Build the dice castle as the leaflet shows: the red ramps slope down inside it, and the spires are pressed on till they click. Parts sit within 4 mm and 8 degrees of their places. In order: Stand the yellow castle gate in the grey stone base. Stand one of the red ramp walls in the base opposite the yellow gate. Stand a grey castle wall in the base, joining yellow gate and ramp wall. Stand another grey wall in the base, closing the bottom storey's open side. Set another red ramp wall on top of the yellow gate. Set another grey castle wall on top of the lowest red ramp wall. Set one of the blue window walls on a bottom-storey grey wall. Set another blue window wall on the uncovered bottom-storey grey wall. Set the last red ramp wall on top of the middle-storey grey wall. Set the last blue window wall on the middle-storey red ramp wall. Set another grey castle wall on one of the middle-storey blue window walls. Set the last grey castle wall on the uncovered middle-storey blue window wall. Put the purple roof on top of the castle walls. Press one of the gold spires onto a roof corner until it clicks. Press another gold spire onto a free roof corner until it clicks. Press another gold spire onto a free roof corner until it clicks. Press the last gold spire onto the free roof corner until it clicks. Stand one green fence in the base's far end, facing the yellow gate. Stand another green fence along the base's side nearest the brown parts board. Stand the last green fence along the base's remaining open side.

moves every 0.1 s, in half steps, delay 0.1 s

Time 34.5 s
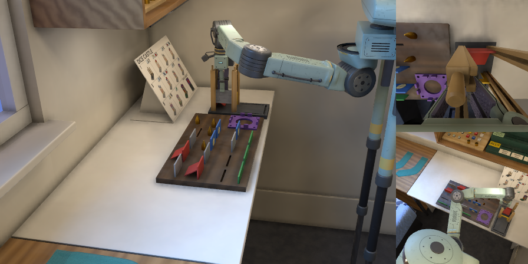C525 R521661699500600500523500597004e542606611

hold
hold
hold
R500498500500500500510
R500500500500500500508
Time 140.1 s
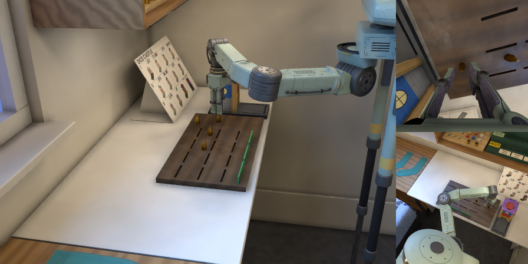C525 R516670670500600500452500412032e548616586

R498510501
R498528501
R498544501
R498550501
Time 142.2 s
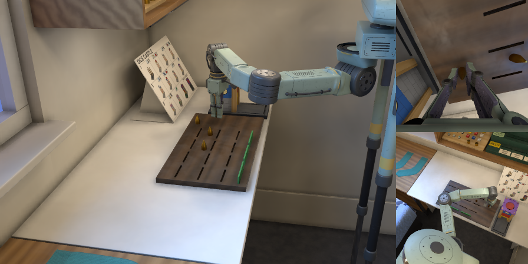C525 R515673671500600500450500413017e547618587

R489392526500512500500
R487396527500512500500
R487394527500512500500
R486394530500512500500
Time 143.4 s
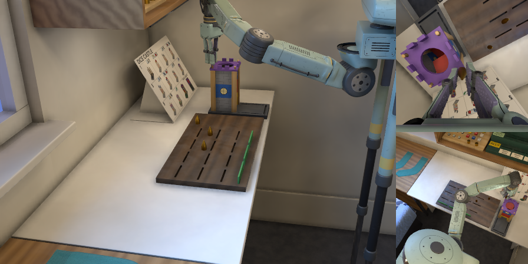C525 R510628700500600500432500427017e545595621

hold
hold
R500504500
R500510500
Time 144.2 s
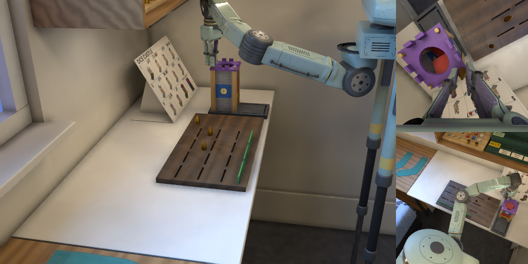C525 R510631700500600500432500427017e544597621

hold
hold
R500510500
R500520500
R500524500
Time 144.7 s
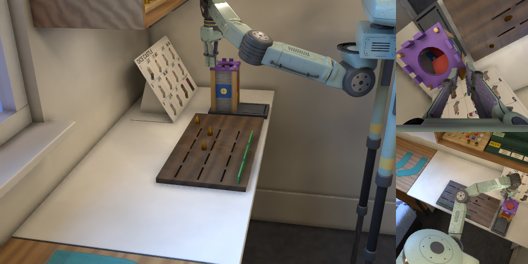C525 R511632700500600500432500427017e544597621

R500526500
R500528500
hold
hold
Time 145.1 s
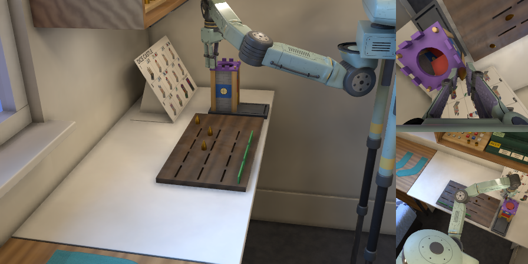C525 R511633700499600500431500427017e544598620

hold
R500512500
R500500500
R500496500
hold
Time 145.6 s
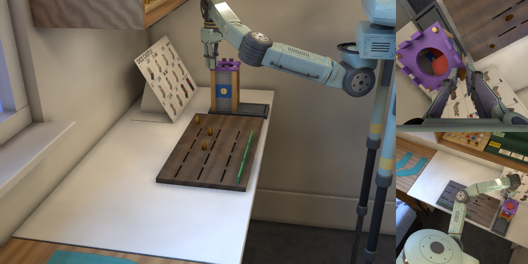C525 R511633700500600500431500427016e544598620

R500494500
hold
hold
R500494500500500500510
R500494500500500500508
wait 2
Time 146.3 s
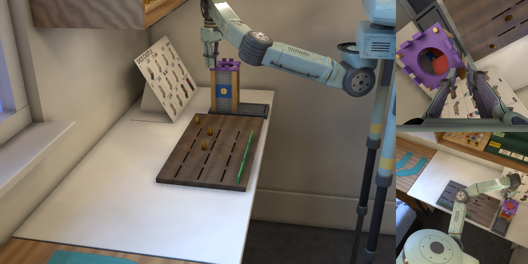C525 R511632700499600500431500427025e544597620

R500488500
R500462500
R500442496500500500507
R500436487500498500500
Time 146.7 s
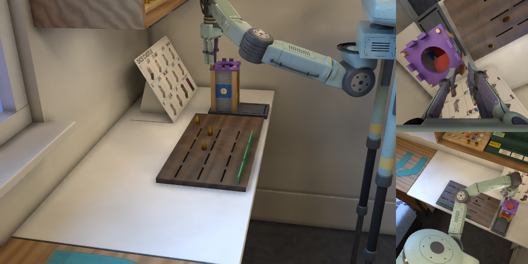C525 R510627700500600500431500427025e544595621

R498458465500490500500
R495504437500480500500
R490550429499472498500
R484584443499466498500
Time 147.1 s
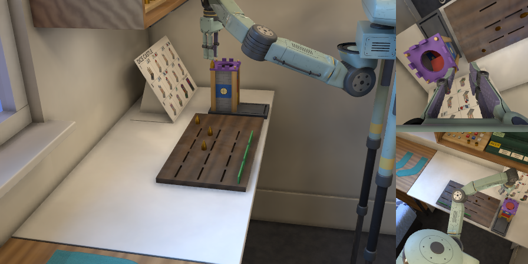C525 R510622691499600500439500421032e546592616

R479602464500464500500
R473608473500464500500
R468600469500462500500
R464590456500460500500
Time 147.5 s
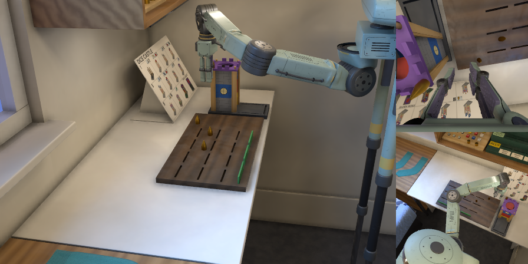C525 R505644683500600500462500408032e545601605

R462588448500460500500
R463586445500462500500
R467578454500466500500
R475564464501472502500
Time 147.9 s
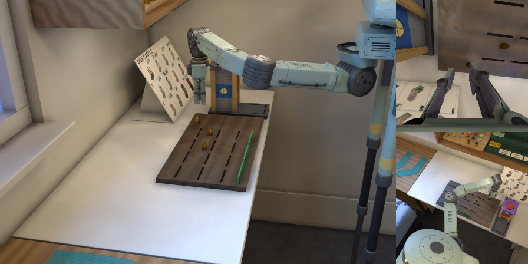C525 R497663672501600500490500401032e544610597

R483542475501480502500
R492516488
hold
hold
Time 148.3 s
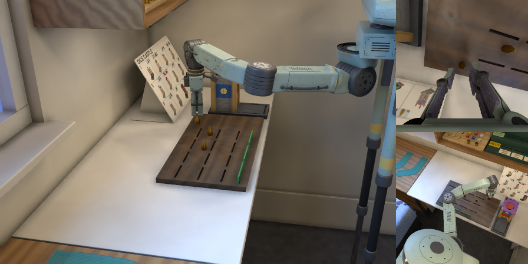C525 R494670668500600500502500400032e545615593

hold
hold
R501520502
R501542502
R500550500
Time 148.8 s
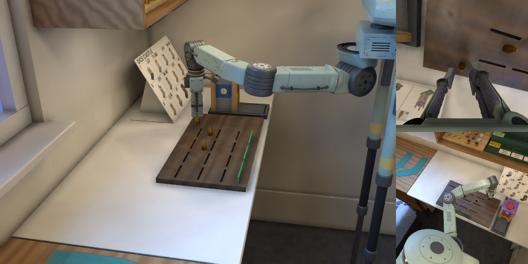C525 R494673668500600500502500400032e545615594

R500546500
R500528500
hold
hold
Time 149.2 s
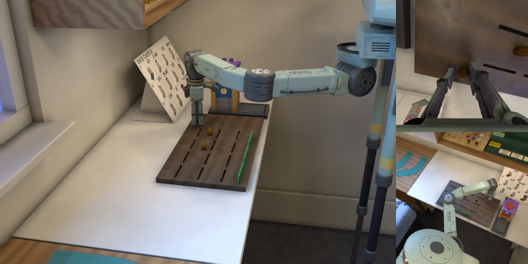C525 R494680668500600500502500400032e544620593

R502500499500500500468
hold
R500500500
hold
hold
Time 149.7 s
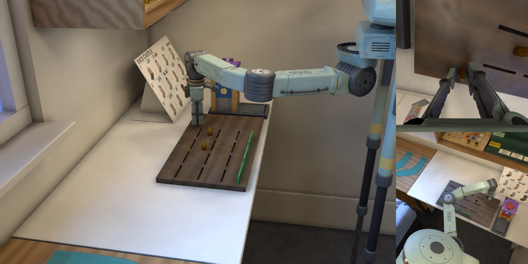C525 R494680668500600500502500400020e545620593

hold
hold
hold
R500496500
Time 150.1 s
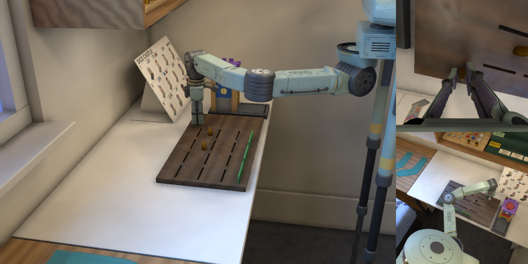C525 R494680668500600500502500400017e545620593

R501476502
R505452502500496500500
R520428508500488500500
R535414516500480500500
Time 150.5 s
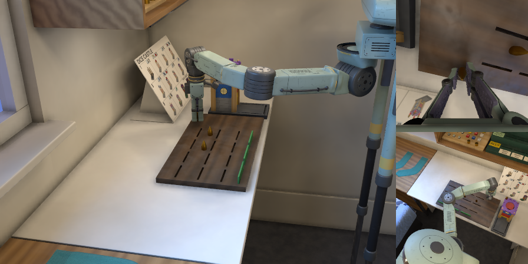C525 R494675668500600500503500400017e545617593

R545408522499472498500
R551412525499468498500
R552412527499466498500
R553410524500468500500
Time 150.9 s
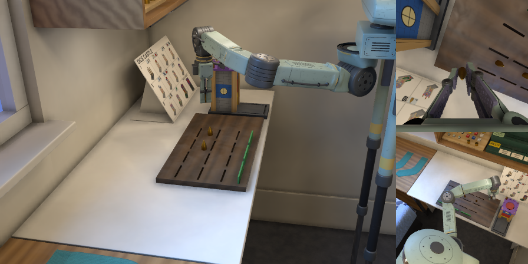C525 R503657672500600500522500402017e546607594

R552410523500468500500
R551412525501468497500
R554420531501468497500
R560430541500466500500e516444528
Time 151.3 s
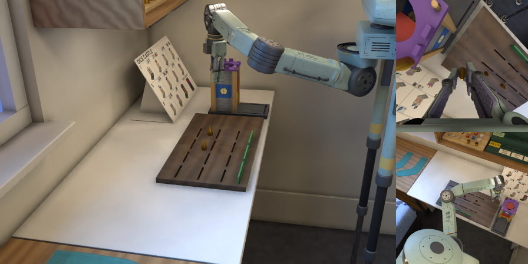C525 R514638678500600500544500410017e549595596

R565456556500464500500e512452537
R563482566499466498500e504468543
R551502559499472498500e492496540
R537508546502480499500e483516533
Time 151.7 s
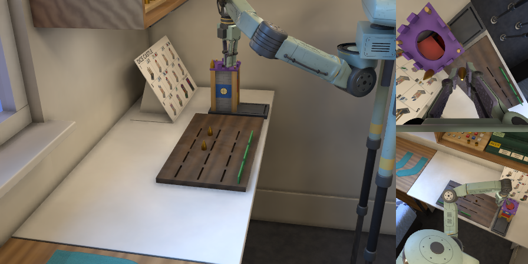C525 R528627689500600500566500425017e551585604

R522506525502490499500e487518518
hold
hold
hold
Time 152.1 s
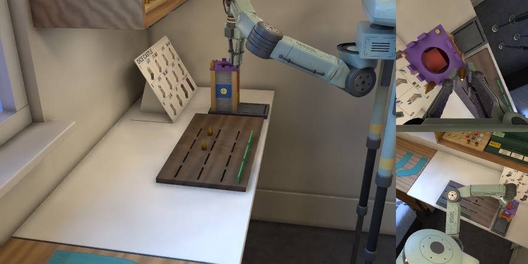C525 R533629695500600500572500431017e549588608

R498506501
R499510503501498502500
R501514502
R500514500
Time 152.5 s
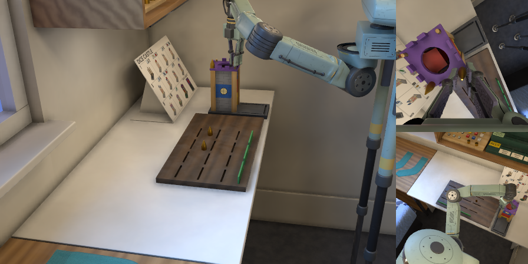C525 R533630695500600500573500431017e549588608

hold
hold
R500502500
hold
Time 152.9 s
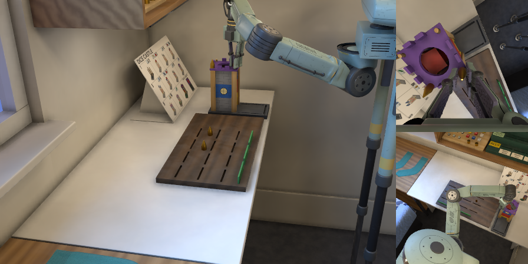C525 R533631695500600500573501432017e549589608

R500502500
R500510500
R500518500
R500522500
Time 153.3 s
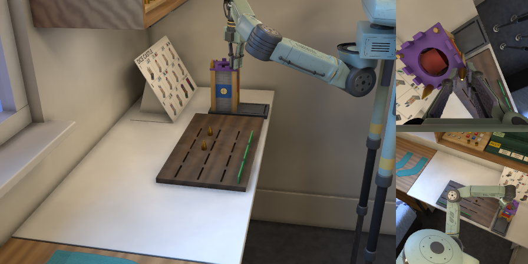C525 R533633695499600500573501432017e548589608

R500528500
R500530500
hold
hold
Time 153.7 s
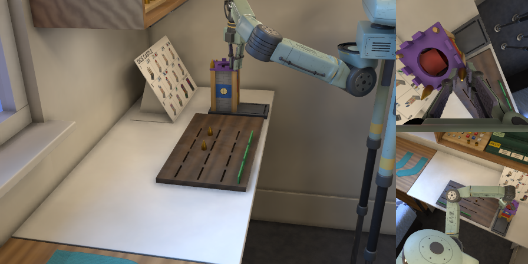C525 R533633695499600501573502432017e548590607

hold
R500512500
R500500500
R500496500
hold
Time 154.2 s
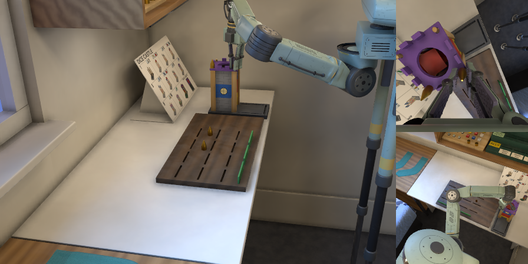C525 R533634695499600501573501432016e548590607

R500494500
hold
hold
R500494500499500498510
R500494500499500498508
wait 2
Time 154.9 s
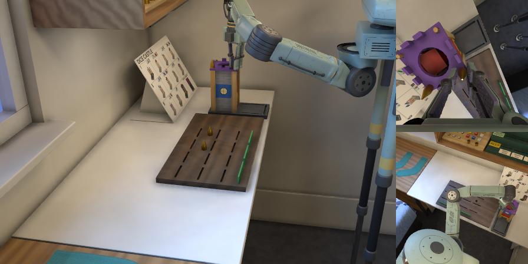C525 R533633695499600501573501432023e548589607

R502488499
R502462499
R498444496500498500500
R495438491500494500500
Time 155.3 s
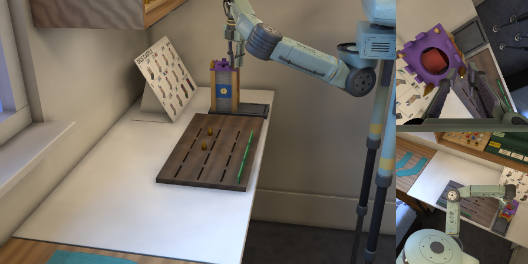C525 R533629695500600500573500432025e549588608

R489460479500486500507
R480502461500474500500
R473534447500464500500
R472552440500460500500
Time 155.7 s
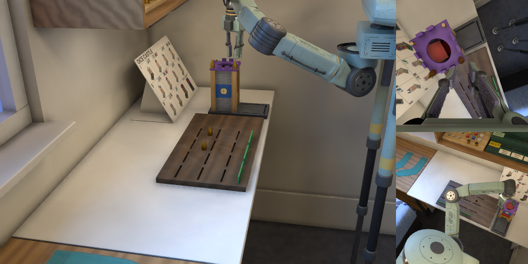C525 R531621691500600501580501440030e551584605

R472554442500460500500
R470554441499460498500
R471552443499460498500
R472552442500460500500
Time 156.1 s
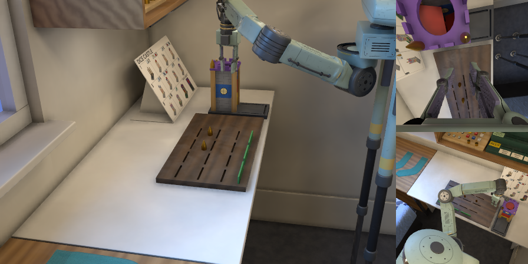C525 R524633678500600500594500465032e553588594

R472552440498462501500
R471550443500462500500
R471552443500462500500
R470554441500460500500
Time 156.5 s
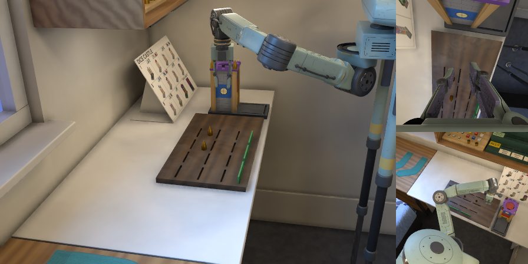C525 R518644666500600500600500494032e556592584

R472556442500460500500
R473558444500462500500
R472560445500462500500
R470562441498460501500
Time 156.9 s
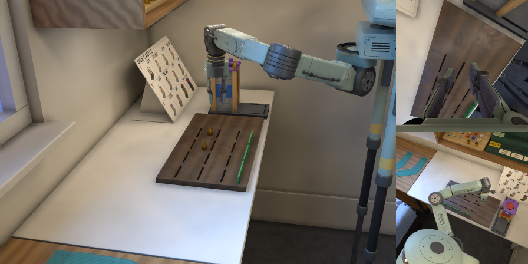C525 R512656654500600500597500523032e559596576

R473558444498464501500
R479550455500470500500
R484534468500478500500
R491514487
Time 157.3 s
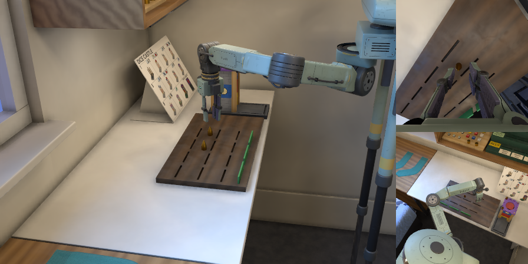C525 R506668642501600500588499548032e561601570

hold
hold
hold
R503520501
